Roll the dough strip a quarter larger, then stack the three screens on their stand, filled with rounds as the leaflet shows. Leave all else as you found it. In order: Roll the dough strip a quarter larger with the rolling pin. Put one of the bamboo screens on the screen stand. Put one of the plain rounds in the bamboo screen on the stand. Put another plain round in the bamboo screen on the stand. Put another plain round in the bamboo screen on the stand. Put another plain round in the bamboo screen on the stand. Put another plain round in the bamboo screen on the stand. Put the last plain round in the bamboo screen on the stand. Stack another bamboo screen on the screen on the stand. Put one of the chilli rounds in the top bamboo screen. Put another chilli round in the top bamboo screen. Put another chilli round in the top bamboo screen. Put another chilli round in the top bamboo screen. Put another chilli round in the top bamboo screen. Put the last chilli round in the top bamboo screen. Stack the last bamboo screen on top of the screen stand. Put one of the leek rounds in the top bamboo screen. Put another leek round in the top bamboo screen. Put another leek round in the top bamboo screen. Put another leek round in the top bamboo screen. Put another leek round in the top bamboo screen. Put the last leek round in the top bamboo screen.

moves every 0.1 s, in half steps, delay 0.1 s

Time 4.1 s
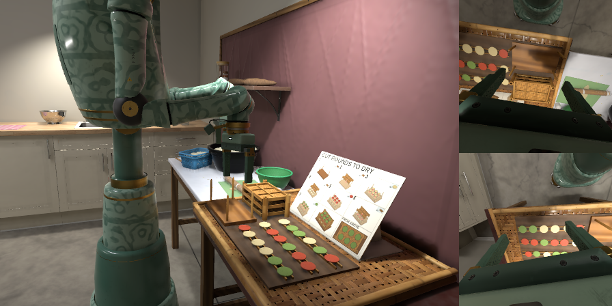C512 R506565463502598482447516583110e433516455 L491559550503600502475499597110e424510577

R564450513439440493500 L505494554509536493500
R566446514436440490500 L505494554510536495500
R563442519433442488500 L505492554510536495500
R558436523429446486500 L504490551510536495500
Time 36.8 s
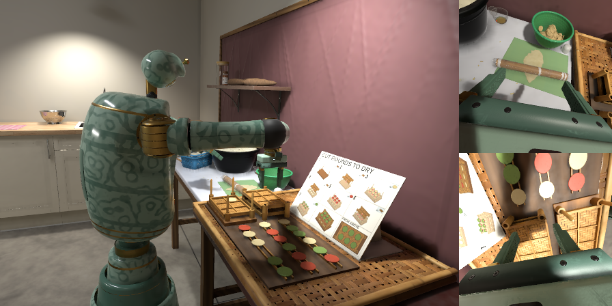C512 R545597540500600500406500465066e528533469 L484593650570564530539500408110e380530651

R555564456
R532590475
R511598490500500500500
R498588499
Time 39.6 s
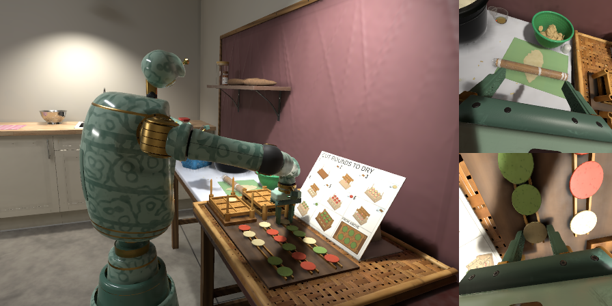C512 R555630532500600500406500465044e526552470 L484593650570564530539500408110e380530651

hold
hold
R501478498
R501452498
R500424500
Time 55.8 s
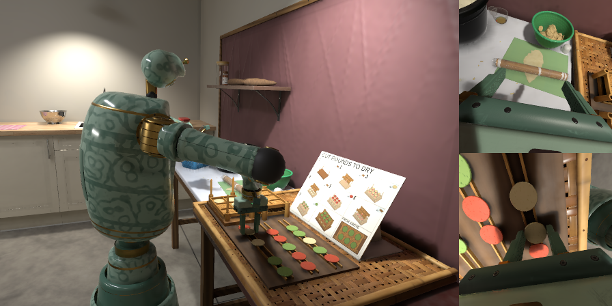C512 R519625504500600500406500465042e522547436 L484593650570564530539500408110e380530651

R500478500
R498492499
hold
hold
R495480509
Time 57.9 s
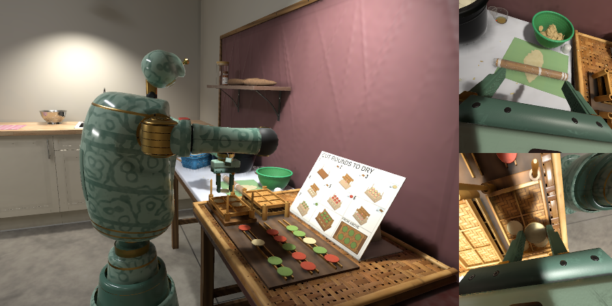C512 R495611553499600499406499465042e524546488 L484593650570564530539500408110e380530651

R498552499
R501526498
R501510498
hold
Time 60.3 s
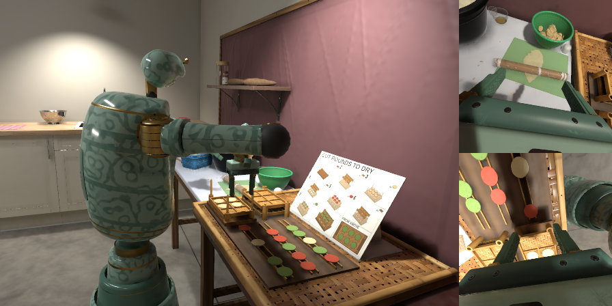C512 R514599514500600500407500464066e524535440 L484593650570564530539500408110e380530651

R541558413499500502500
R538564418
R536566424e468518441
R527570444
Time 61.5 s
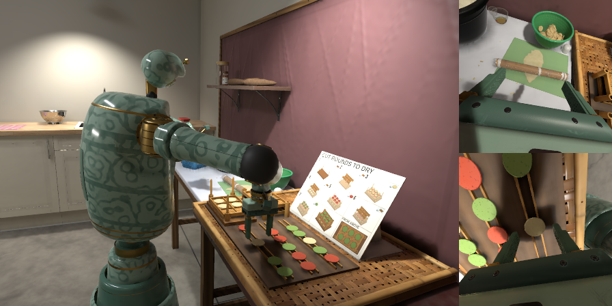C512 R526624490500600499407500464066e515544423 L484593650570564530539500408110e380530651

R500524500
R500512500
hold
hold
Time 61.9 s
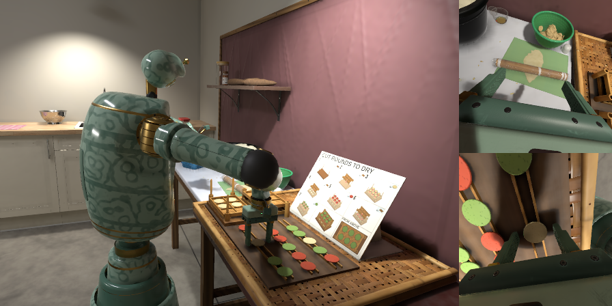C512 R526629490500600499407499464066e515547424 L484593650570564530539500408110e380530651

hold
R498498499500500500478
hold
hold
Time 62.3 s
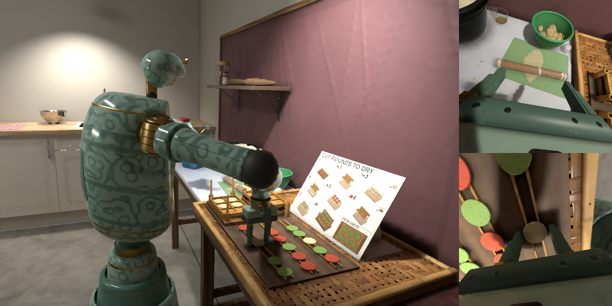C512 R526629489500600499407499464044e515547424 L484593650570564530539500408110e380530651

R500500500500500500497
hold
hold
hold
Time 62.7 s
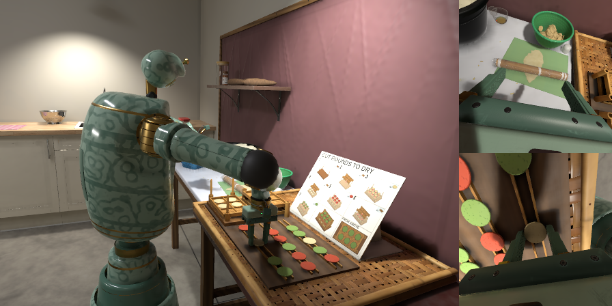C512 R526629489500600499407499464042e515547424 L484593650570564530539500408110e380530651

hold
R499472502
R498444508
R493424531
R488420556e526462539
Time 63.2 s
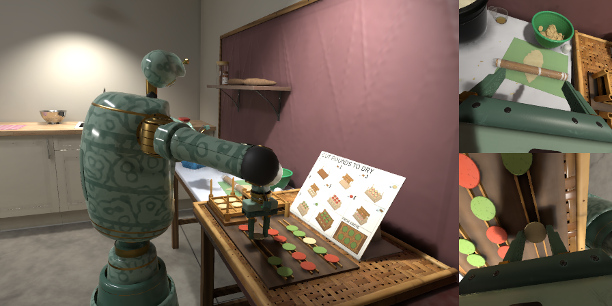C512 R525620492500600500407500464042e516543424 L484593650570564531539501408110e380530651

R484420577
R482426585
R480432588
R480438591500500500500
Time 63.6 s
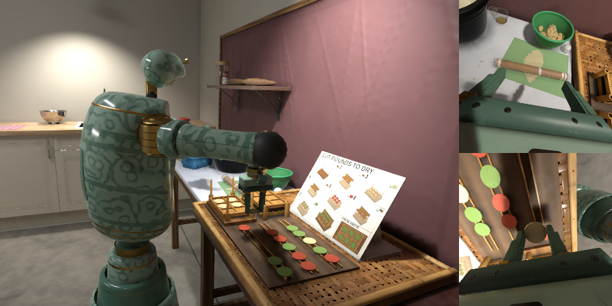C512 R522606507500600499407500464042e521537434 L484593650570564531539501408110e380530651

R479452597
R477466605
R476482609501500498500
R476500609
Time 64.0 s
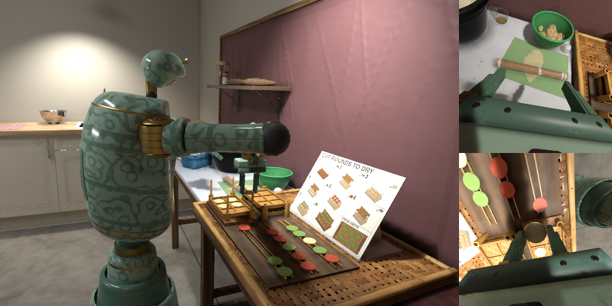C512 R518597528500600499406499465042e527533454 L484593650570564531540501408110e380530651

R480536588
R487570560e496540565
R494592529
R498596508
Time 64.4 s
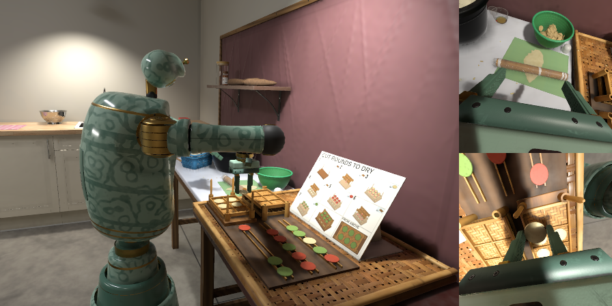C512 R514606545500600499406500465042e527538474 L484593650570564530539500408110e380530651

R498576499
R499550497
R501522498
hold
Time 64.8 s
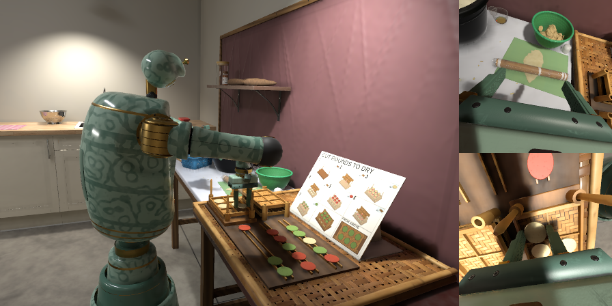C512 R514620545500600499406500465042e526548476 L484593650570564530539500408110e380530651

hold
hold
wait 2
R498500499500500500524
hold
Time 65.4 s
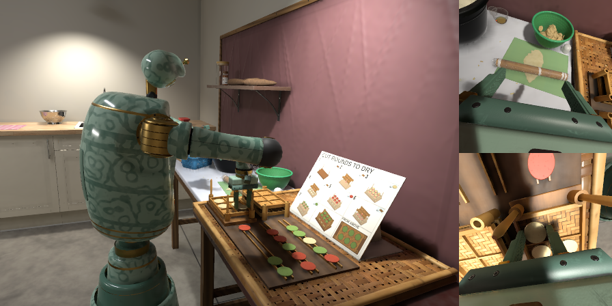C512 R514620545500600500406500465042e526548476 L484593650570564530539500408110e380530651

hold
hold
hold
hold
R500470500
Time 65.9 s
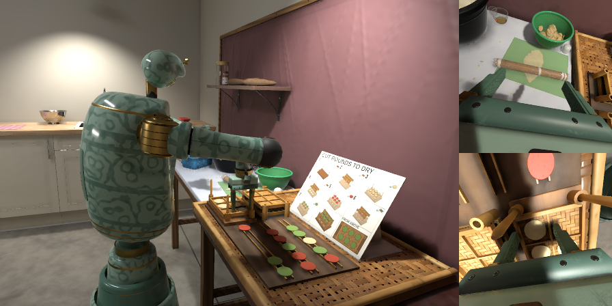C512 R514620545500600500406500465066e526548476 L484593650570564530539500408110e380530651

R500438500
R502412501
R505404496
R526416476
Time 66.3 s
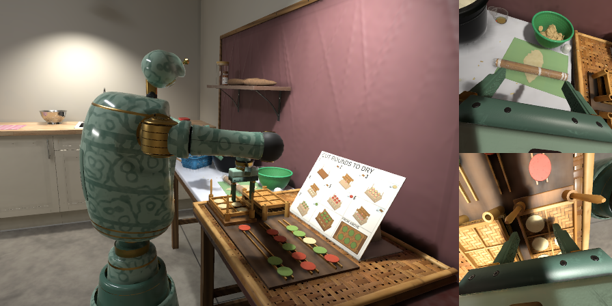C512 R514607545500600500406500465066e527538474 L484593650570564530539500408110e380530651

R551440454
R570470437
R579490431
R580504429
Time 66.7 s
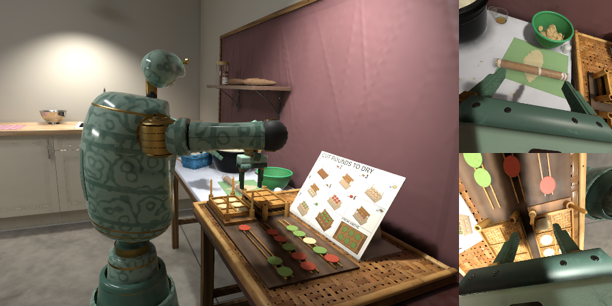C512 R525596535500600500407500465066e528533461 L484593650570564530539500408110e380530651

R580510429
R577520430
R578530432500500500500
R578538432
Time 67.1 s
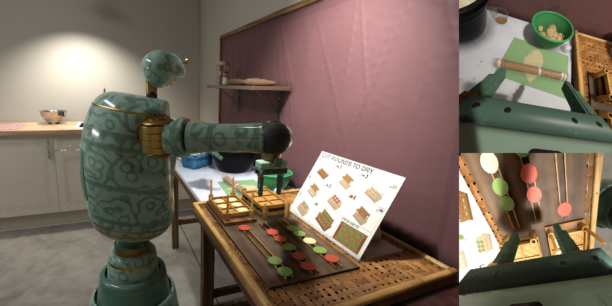C512 R542599520500600500407500464066e526534449 L484593650570564530539500408110e380530651

R575542433
R574540435
R574542435
R573544437
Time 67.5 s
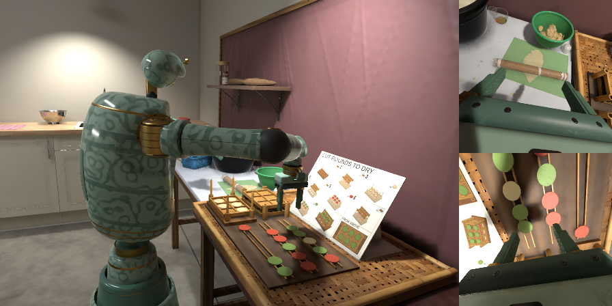C512 R556607508500600500407499464066e525537444 L484593650570564530539500408110e380530651

R568550441
R549558457
R526560476
R509538493
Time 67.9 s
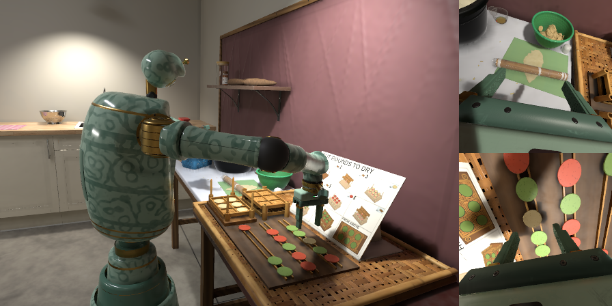C512 R570619495499600499407499464066e524545443 L484593650570564530539500408110e380530651

R501514498
R499500502
hold
hold
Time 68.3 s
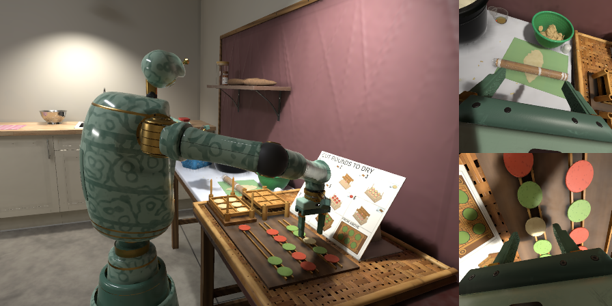C512 R571623495500600499407500465066e524546444 L484593650570564530539500408110e380530651

hold
R498516499
R498530499
R498534499
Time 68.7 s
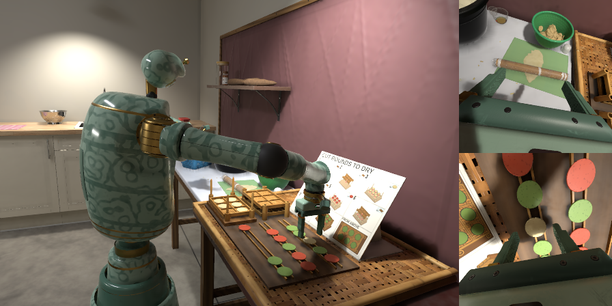C512 R571626495500600499407500465066e524547444 L484593650570564530539500408110e380530651

R500524500
R498512499
hold
hold
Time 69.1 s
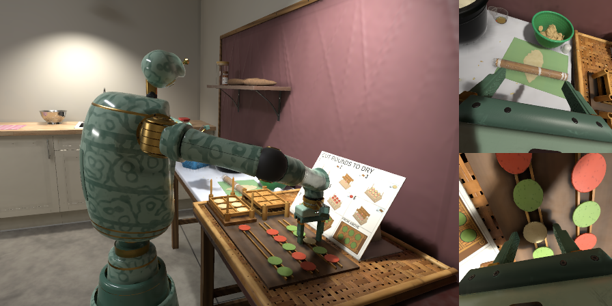C512 R571629495500600499406500465066e524549445 L484593650570564530539500408110e380530651

R501498498500500500478
hold
hold
R498500499500500500497
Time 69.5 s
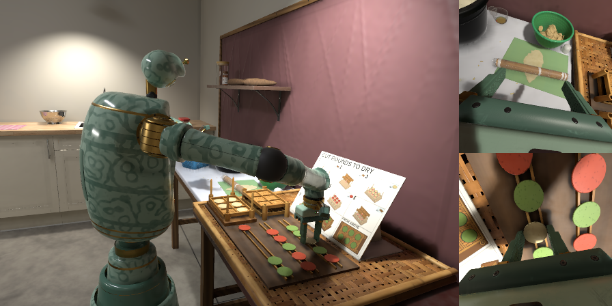C512 R571629494500600499406500465044e524549445 L484593650570564530539500408110e380530651

hold
hold
hold
hold
R499472502e502478497
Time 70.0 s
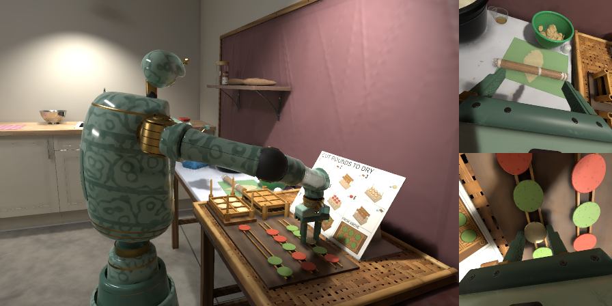C512 R571629494500600499406500465042e524549445 L484593650570564530539500408110e380530651

R492446505
R467430520
R439432536
R422438549
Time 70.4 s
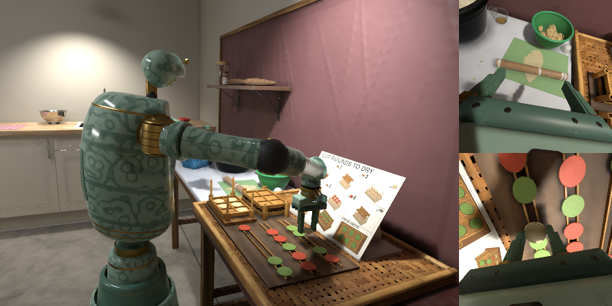C512 R566619497500600499407500465042e524544443 L484593650570564530539500408110e380530651

R411446554
R408450557
R410452556
R409452558
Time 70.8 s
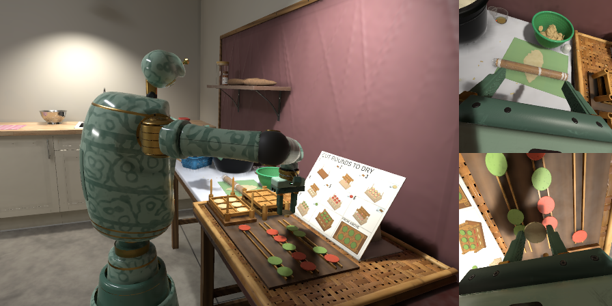C512 R547606510501600500406501465042e525537443 L484593650570564530539500408110e380530651

R408454557
R407458558
R404466559
R403478561
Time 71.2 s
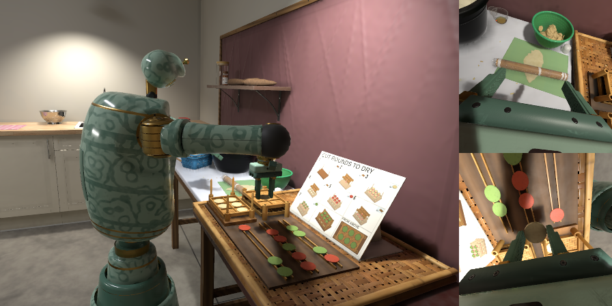C512 R528598522501600500406500465042e526533450 L484593650570564531539500408110e380530651

R400488561e509494571
R403496561500500500500e505500580
R404504559
R423534547
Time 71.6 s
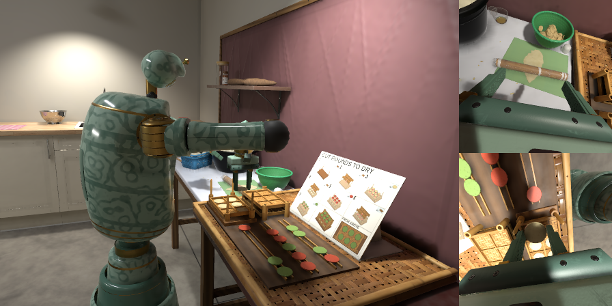C512 R507597535501600499406501465042e528534466 L484593650570564531539500408110e380530651

R445568533
R471594517
R490598505
R498574499
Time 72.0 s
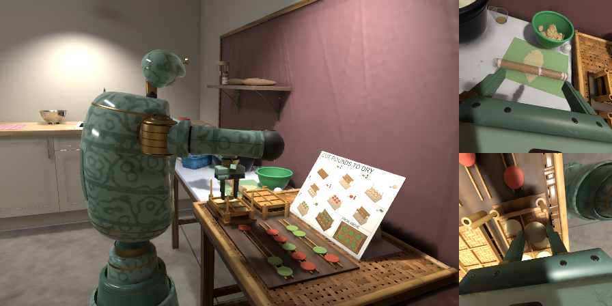C512 R500611540500600499406500465042e527542474 L484593650570564530539500408110e380530651

R499546497
R501522498
hold
hold
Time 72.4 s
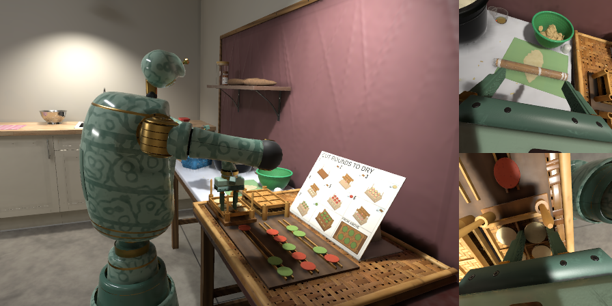C512 R500620539500600500406500465042e526549474 L484593650570564530539500408110e380530651

hold
R500498500500500500524
hold
hold
hold
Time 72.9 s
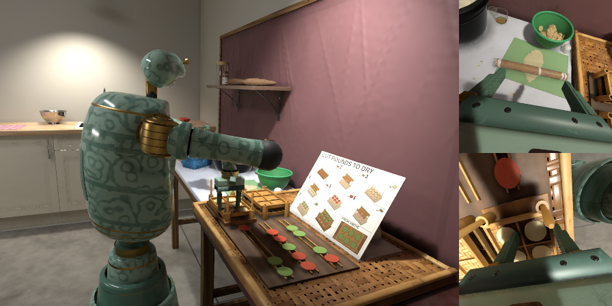C512 R500620540500600500406500465066e526549474 L484593650570564530539500408110e380530651

hold
hold
R500470504
R499436509
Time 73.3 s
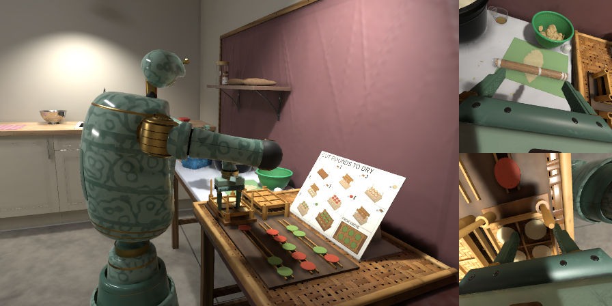C512 R500620540500600500406500465066e526549474 L484593650570564530539500408110e380530651

R501408514500498500500
R504400516500490500500
R513416524499468502500
R521440531499444502500
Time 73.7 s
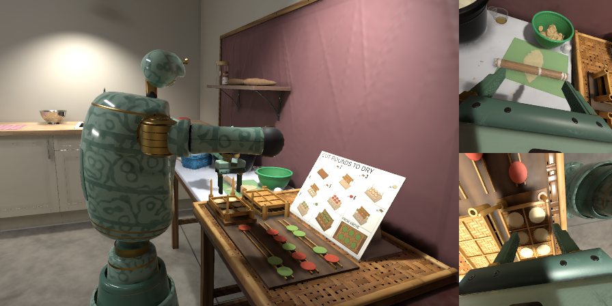C512 R501599544500600500410500455066e527536476 L484593650570564530539500408110e380530651

R526464534499430502500
R525480532500424500500
R525488532500424500500
R525490532502422501500
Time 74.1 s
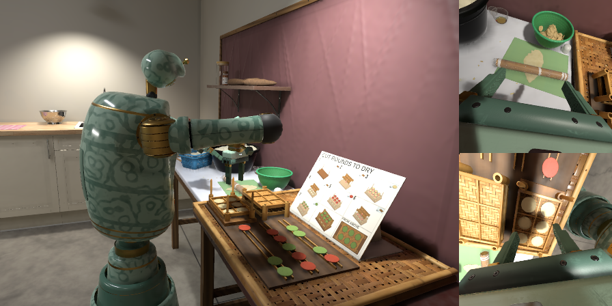C512 R506594550500600499440499420066e526530480 L484593650570564530539500408110e380530651

R527488533502424501500
R526490530502424501500
R528488531500422500500
R526488530500426500500
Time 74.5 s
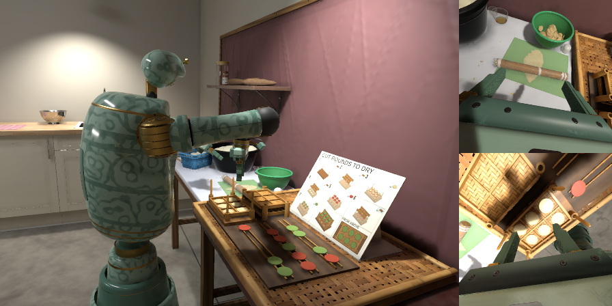C512 R512592556500600500491500400066e524526485 L484593650570564530539500408110e380530651

R523490528502434501500
R517492522502446501500
R510494511500470500500
hold
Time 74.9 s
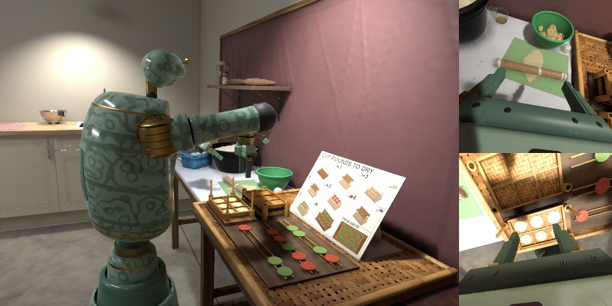C512 R516590562500600499535499406066e522523491 L484593650570564530539500408110e380530651

hold
hold
hold
R519508507500500500516
R542520516
